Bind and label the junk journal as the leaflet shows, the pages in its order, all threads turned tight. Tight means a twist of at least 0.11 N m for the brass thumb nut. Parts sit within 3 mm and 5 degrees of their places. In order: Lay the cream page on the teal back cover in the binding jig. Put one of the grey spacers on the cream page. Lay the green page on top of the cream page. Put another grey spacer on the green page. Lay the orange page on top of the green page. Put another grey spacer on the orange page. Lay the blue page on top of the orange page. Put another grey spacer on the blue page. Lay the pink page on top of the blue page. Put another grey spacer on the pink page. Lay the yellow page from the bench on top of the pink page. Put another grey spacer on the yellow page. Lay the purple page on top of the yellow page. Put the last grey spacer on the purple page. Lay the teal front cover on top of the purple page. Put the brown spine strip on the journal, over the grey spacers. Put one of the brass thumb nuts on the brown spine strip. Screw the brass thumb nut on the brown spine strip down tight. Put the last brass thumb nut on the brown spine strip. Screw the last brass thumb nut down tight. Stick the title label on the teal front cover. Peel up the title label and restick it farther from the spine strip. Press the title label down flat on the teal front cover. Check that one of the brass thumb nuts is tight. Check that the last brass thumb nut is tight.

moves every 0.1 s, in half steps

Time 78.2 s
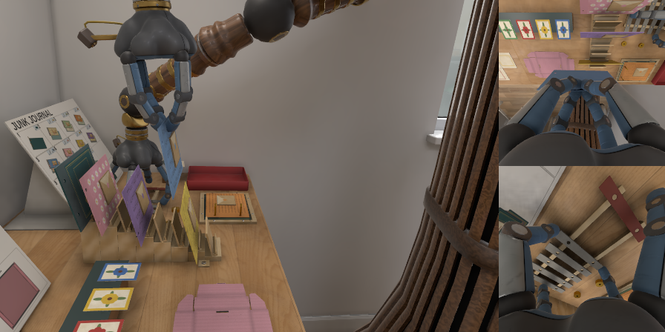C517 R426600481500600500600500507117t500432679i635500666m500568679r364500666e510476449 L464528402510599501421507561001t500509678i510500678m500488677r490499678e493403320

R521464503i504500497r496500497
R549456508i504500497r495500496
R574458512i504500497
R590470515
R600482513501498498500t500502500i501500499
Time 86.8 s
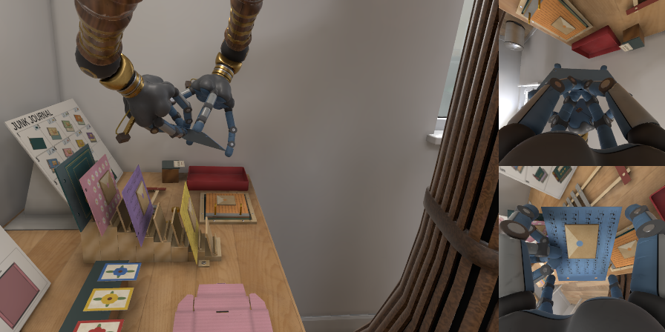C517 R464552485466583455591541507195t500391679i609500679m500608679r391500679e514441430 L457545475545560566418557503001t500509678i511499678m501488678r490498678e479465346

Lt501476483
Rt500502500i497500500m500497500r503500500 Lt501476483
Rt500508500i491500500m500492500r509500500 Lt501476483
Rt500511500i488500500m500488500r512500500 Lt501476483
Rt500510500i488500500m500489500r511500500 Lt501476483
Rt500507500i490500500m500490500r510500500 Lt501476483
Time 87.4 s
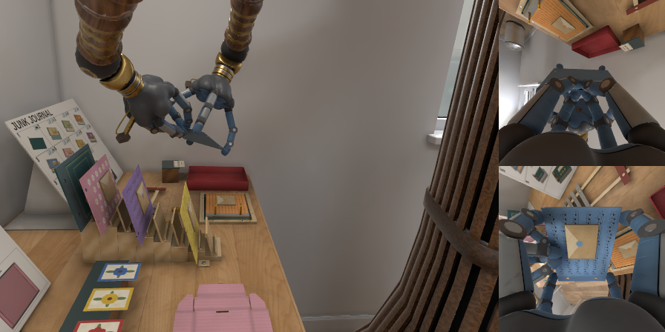C517 R464552485466583455591541507174t500403679i596500679m500596679r404500679e514441430 L457545475545560566418557503001t500509678i511499678m501488678r490498678e479465346

Rt500499500i499500500m500499500r501500500 Lt501476483
Rt500498501i495499501m499495501r505501501 Lt501476483
Rt500500502i493499502m499493502r507501502 Lt501476483r526505483
Lt501476483
Ri495499501m498495501 Lt501476483
Ri496498501r506502501 Lt501476483
Lt501476483
Rt500502500m497495501 Lt501476483
Ri495498501 Lt501476483
Ri495497501 Lt502476483
Lt502476483i469500478
Lt502476483
Rm496495501 Lt501481487i476500484m503521486r520504487
Lt500493496i492500495m501507496r507501496
Lt500501500i501500500m500499500r499500500
Ri495496500 Lt500501500i501500500r499500500
Lt500501500i501500500m501499500r499500500
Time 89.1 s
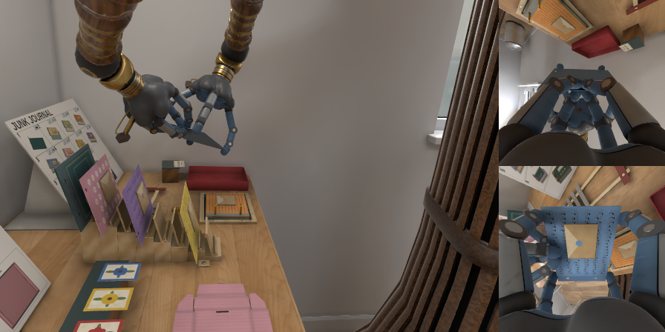C517 R464552485466583455591541507174t500401680i594499679m501595679r405499679e514442430 L457545474545560566418557503006t500511679i513500679m500486678r487498679e479465346

Lt500502499i502500499m501499499r498501499
Lt500506499i506500499m500495499r494501499
Ri496497501 Lt500512500i511500499m500489500r489502499
Li510500500r490502500
Lt500505501i505500501m500495501r495501501
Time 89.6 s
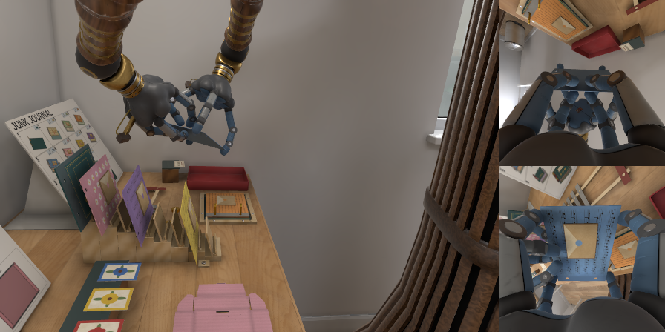C517 R464552485466583455591541507174t500401680i594499679m501594679r405499679e514441430 L457545475545560566418557503027t500523679i523500678m500476678r478500678e479465346

R505500504 L502496501i501500501m500501501
R508508515 L499488493t500499500
R513518524501502498500 L494478481499502502500
R522528524504512493500 L483472463494508508500
R531536515506520487500 L475472450490514515500
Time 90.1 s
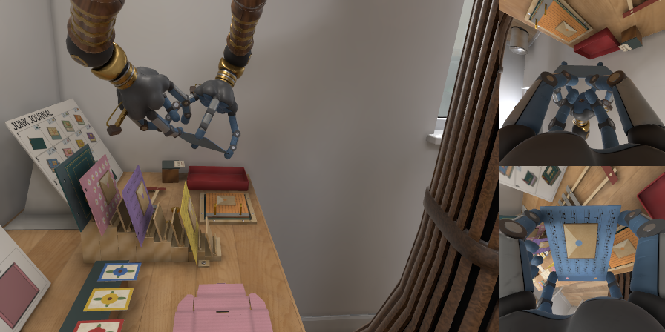C517 R467557489466585459593537502174t500401680i594499679m501594679r405498679e513444431 L454541468544564563416554505025t500522679i523500679m500478679r477500679e479461344

R534536503510526485500 L473478447488520521500
R531532495511528481500 L474488447487522522500
R531530491511530481500 L474490452485522522500
R531530491511530481500 L474492454484524523500
R529530492511528481500 L474492454484524523500
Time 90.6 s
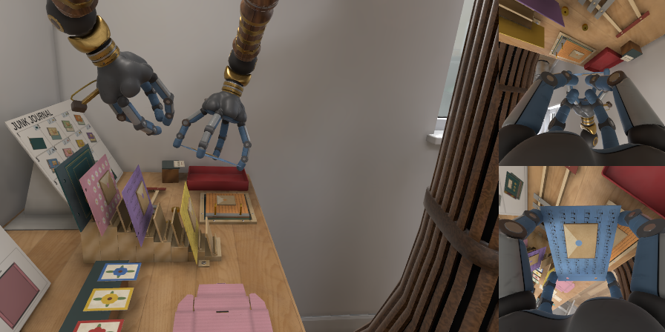C517 R476567488473593476595522478174t500401680i594499679m500594679r405498679e519443423 L445538453540580545408536518025t500522679i523500679m500478679r477500679e477447343

R529530492511528481500e520490477 L475492455484522523500
R529530490511528481500e516484481 L475492455484522523500
R531532491512528479500e514492485 L475490455484524523500
R529532492512528479500e514496485 L476492453484524523500
R529530492511528481500e517510484 L476492453484522523500
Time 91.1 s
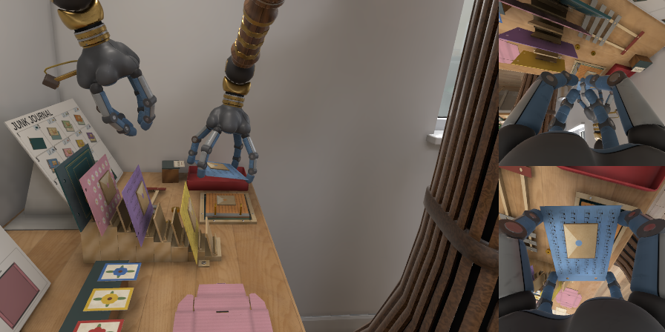C517 R484576486487599491588508454174t500401680i594499679m500594679r405498679e524441418 L438537439529592525408519534025t500522679i523500679m500478679r477500679e476434344

R528532493511528483500e524528478 L476492453486522524500
R526538493511526483500e519532485 L477492451486522524500
R518544495509520486500e508538497 L474490452484522523500
R512552497504514491500e516562494 L475492455484522523500
R506542501503508495500e515558496 L477492455485522522500
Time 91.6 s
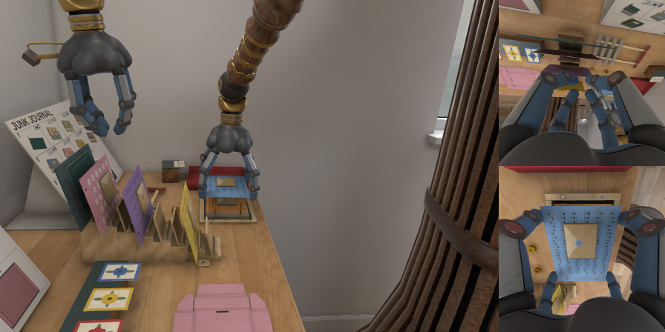C517 R489589485499600500578501438174t500401680i594499679m500594679r405498679e530451414 L429536425511599508414505552025t500522679i523500679m500478679r477500679e477422343

R504524502 L479494456486520520500
R504510502 L482508464489516517500
L486522478492512512500
L492524489495506506500
L497518496
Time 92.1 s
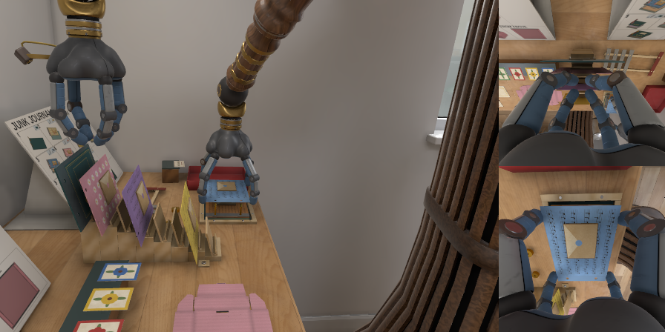C517 R489591485499600501578501437174t500401680i594499679m500594679r405498679e531455414 L425539417501600500421501561025t500522679i523500679m500478679r477500679e478419342

L499508502
hold
L505498503
hold
hold
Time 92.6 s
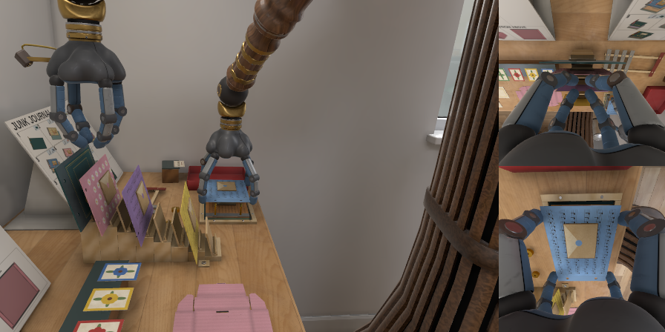C517 R489591485499600501578501437174t500401680i594499679m500594679r405498679e531455414 L424541417500600500421500561025t500522679i523500679m500478679r477500679e478420343

hold
hold
R503506499 L501512503
R503512499 L501528503
R503518499500498500500 L504542502
R504522502 L504548502501502503500t500497500i498500500m500503500r503500500
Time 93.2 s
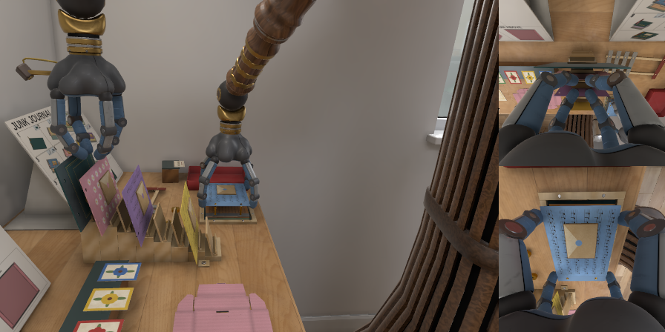C517 R489594484499600501579501438174t500401680i594499679m500594679r405498679e531457414 L424548417500600500421500561025t500522679i523500679m500478679r477500679e477424344

R504524502 L507542504t500495500i495500500m500505500r505500500
R502520501 L510530503r505500500
R502510501 L513518502t500495500i495500500m500505500r505500500
L513510502500500500500t500495500i495500500m500505500r505500500
L508504502t500495500i495500500m500505500r505500500
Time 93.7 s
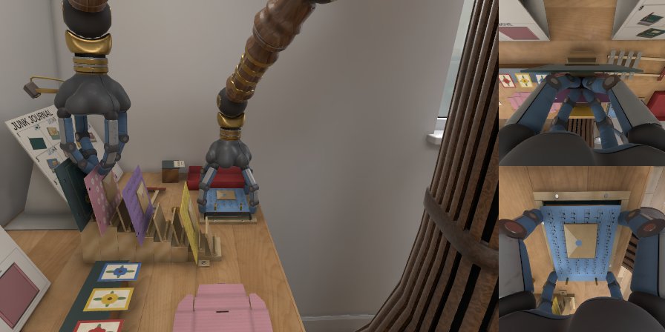C517 R489598484499600501578501438174t500401680i594499679m500594679r405498679e531460415 L426555417500600500421500561010t500515679i516500679m500485679r484500679e476428344

Lt500495500i495500500m500506500r506500500
Lt500500499i494500500m500501500r506500500
Lt500499499i498500499m500503499r502500499
Lt500490495i487500492m500514492r513500492
Rt500502500m495496501r507502501 Lt500482490i477499483m500525483r524501483
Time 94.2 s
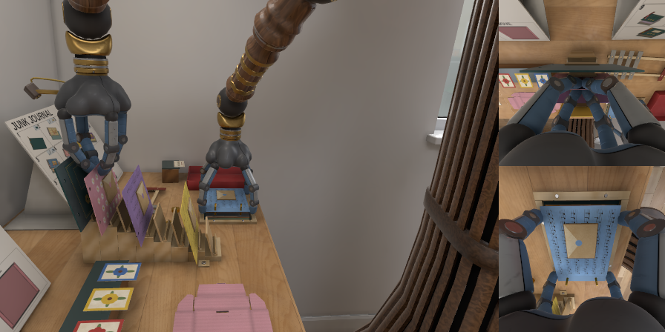C517 R489598484499600501578501438174t500401680i594499679m500594679r405498679e531460415 L426555417500600500421500561006t500513679i512500679m500488679r488500679e476429344

Lt500478485i470499477m500532476r531501476
Lt500479486i471500479r530501478
Lm501530478
Lt500480487
Rt500501501m496496501r505502501
Rt500500501i505498500m497499501r497502501
Rt500499501i519499497m498505501r482502497
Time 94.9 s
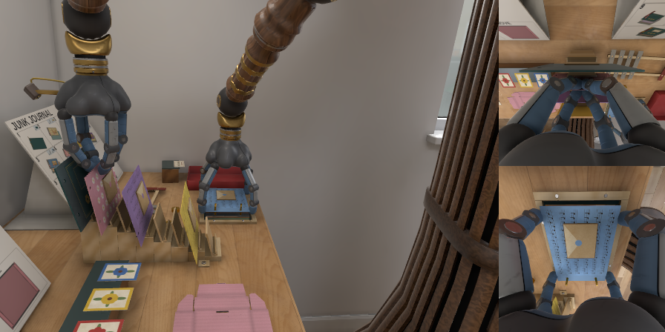C517 R489598484499600501578501438175t500400680i595499679m499595680r404498679e531460415 L426555417500600500421500561002t500511678i511500678m499489678r489499678e476429344

Rt500494500i533501491m500512500r468502491
Rt500491499i537502485m501512499r464501485
Ri527502486m502509499r473500486
Rt500495499i516501489m501504499r483500489
Rt500498499i511500491r489500492
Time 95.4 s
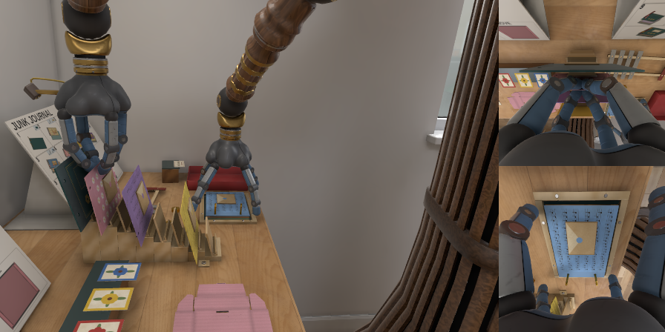C517 R489598484499600501578501438195t500390679i638500664m500609679r361500664e531460415 L426555417500600500421500561002t500511678i511500678m499489678r489499678e476429344

Rt500500499i508500494r493500494 Li472499480m502529478r529502479
R504498502t500501500 L504494502m503528478r528503479
R501486503 L505482503i473498480m502529478r529502478
R496472505500498500500t500504500m500498500 L507464504
R471466513500490500500t500509500m500492500 L510436503
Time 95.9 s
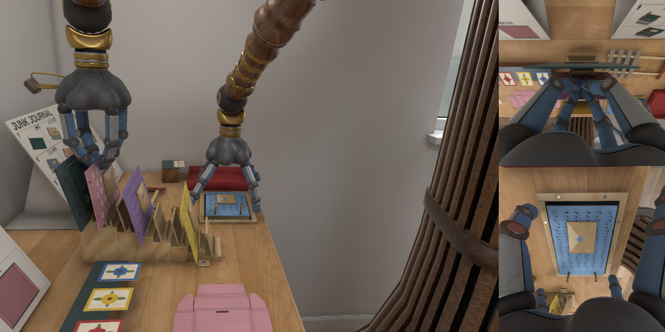C517 R489595485499600501579501439195t500391679i646500657m500609679r355500658e531458415 L427551418500600500421500561002t500510678i511500678m500489678r489499678e477426343

R442466523500482500500t500512500m500489500 L511414501
R421476526500474500500t500510500m500489500 L509402495
R411486519500470500500t500507500m500490500 L505402485499500497500
R408492502500468500500t500505500m500490500 L503422457500500491500
R409492482500468500500t500505500m500490500 L503448430500500487500
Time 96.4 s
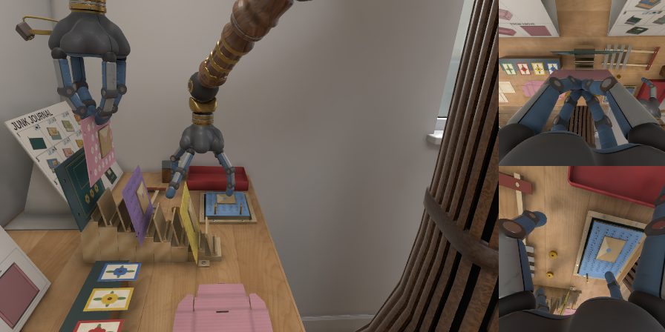C517 R469590489500600501590501457168t500406679i646500658m500593679r354500658e523459423 L428529415500600500421500562001t500510678i511500677m500489678r490499678e482411336

R411492468499468502500t500506500m500490500 L504470424502500487500
R413494464499470502500t500507500m500489500 L504482437503500490500
R413496464499470502500t500508500m500490500 L504490460500500491500
R414496467499470502500t500508500m500496500 L503494479
R417496469499470502500t500508500m500497500 L504496493499500497500
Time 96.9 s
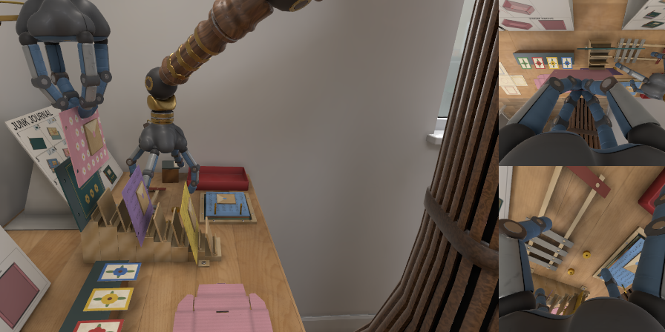C517 R442588478501600501599499489140t500418679i646500658m500578679r354500658e517463431 L428523398509600501421507562001t500510678i511500677m500489678r490499678e486410327

R423496471499472502500t500497500
R437502474498478504500t500499500i498500502m500493499r503500503
R457510479496486503500i500501500m500499500r499500500
R478514489499492502500t500506500i500500499
R494514499t500503500i501500499m500499500r499500499
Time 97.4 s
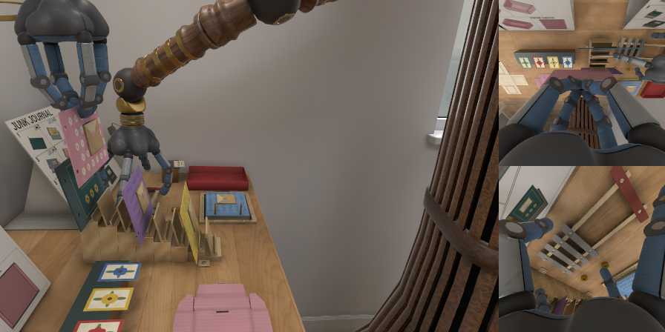C517 R426590472501600501600499508135t500420679i645500658m500575679r354500658e512468441 L429523398510599501422507562001t500510678i511500677m500489678r490499678e487410326

Rt500505500i498500501m500493500r502500502
Rt500502500i503500497m500501500r499500499
Rt500502500i505500496
Ri503500497
Ri504500496r498500498
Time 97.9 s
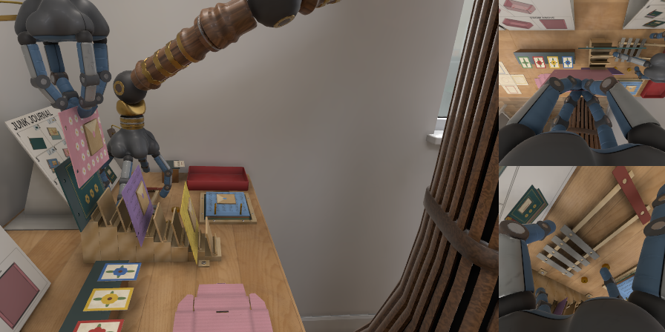C517 R426592472500600501600500508131t500424679i644500659m500575679r356500659e512469441 L429523398510599501422507562001t500510678i511500677m500489678r490499678e487410326

hold
hold
R504510502r497500497
R504522502
R504534502497502501500
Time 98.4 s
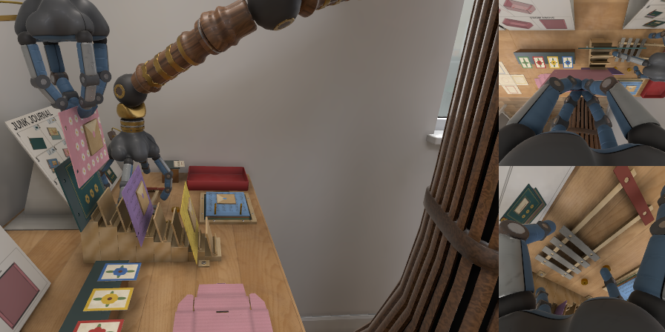C517 R426593472500600501600500508131t500424679i646500657m500575679r356500660e512471442 L429523398510599501422507562001t500510678i511500677m500489678r490499678e487410326

R502536501
R504530502
R504516502
R504504502
hold
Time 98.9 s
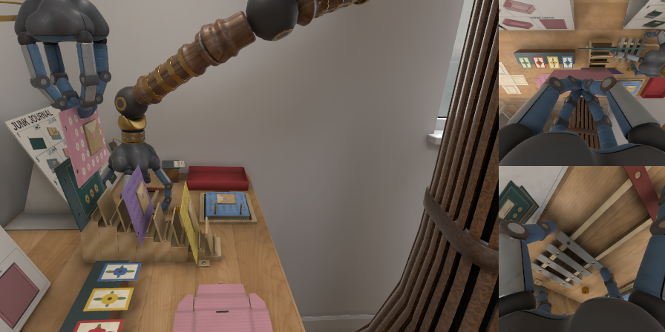C517 R426601472500600500600500507131t500424679i646500657m500575679r356500660e512475446 L429523398510599501422507562001t500510678i511500677m500489678r490499678e487410326

hold
Rt500502500m500498500r498500498
Rt500505500m500495500
hold
Rt500504500m500495500r497500497 Lt499480487i473499481m502529480
